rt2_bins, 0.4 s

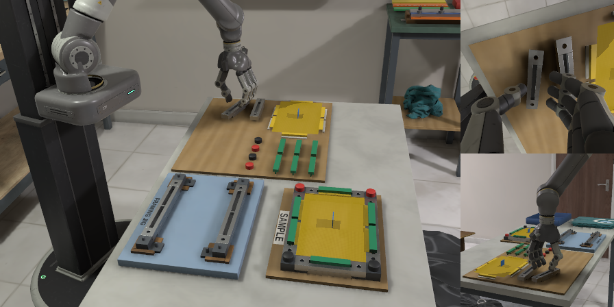R 378 395 68, 4 -1 -100, 100 -1 4, 40, tips 0 -33 176, 30 31 178, 0 31 178, -30 31 178. Camera 1164 -1023 782, -43 75 -50, 88 48 -5

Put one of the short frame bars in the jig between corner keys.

0 124 128 124 129 127 123 188 128 128 128 128 128 128 128 128 128 128 128 128
